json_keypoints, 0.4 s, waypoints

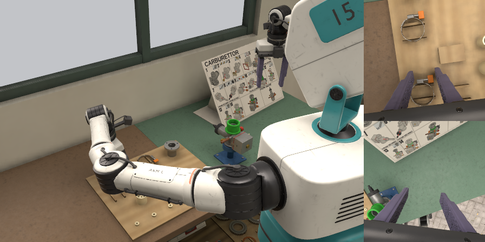R 622 -211 249, 0 0 -100, -28 -96 0, 74. L 580 389 31, 5 -21 -98, -97 -26 0, 50. Base. Camera -437 557 914, 78 -30 -55, -36 -93 1
{"right": {"points": [621.3, -210.6, 368.7, 635.1, -165.7, 248.7, 608.6, -256.0, 248.7]}, "left": {"points": [573.4, 413.7, 148.5, 546.2, 379.8, 31.3, 613.5, 397.9, 31.2]}, "base": [0.0, 0.0, 0.000]}

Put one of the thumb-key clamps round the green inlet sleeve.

{"right": {"points": [621.0, -210.8, 369.0, 634.8, -165.9, 248.9, 608.3, -256.2, 249.0]}, "left": {"points": [573.1, 414.1, 148.6, 570.0, 386.6, 31.4, 589.3, 391.8, 31.4]}, "base": [0.1, -0.1, 0.000]}
